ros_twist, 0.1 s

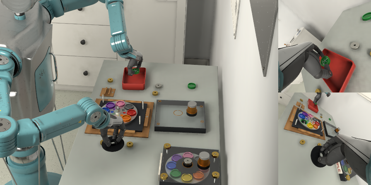R 446 -248 93, 0 0 -100, 58 81 0, 22, tips 15 29 124, 24 65 125, 6 66 125. L 461 276 48, -1 0 -100, -35 -94 1, 19, tips 17 -23 106, 17 -70 108, 6 -45 62. Base. Camera 690 -1465 1150, -10 82 -57, 99 12 -1

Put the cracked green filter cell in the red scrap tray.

right_twist: {linear: {x: 0.000, y: 0.000, z: 0.000}, angular: {x: 0.00, y: 0.00, z: 0.00}}
right_gripper: {position: 0.007}
right_thumb: {thumb_x: 0.000, thumb_y: 0.000, thumb_z: 0.000}
right_index: {index_x: 0.000, index_y: 0.000, index_z: 0.000}
right_middle: {middle_x: 0.000, middle_y: 0.000, middle_z: 0.000}
left_twist: {linear: {x: -0.010, y: -0.009, z: -0.026}, angular: {x: 0.00, y: 0.00, z: 0.00}}
left_gripper: {position: 0.004}
left_thumb: {thumb_x: 0.000, thumb_y: 0.000, thumb_z: 0.000}
left_index: {index_x: 0.000, index_y: 0.000, index_z: 0.000}
left_middle: {middle_x: 0.000, middle_y: 0.000, middle_z: 0.000}
cmd_vel: {linear: {x: 0.000, y: 0.000}, angular: {z: 0.00}}
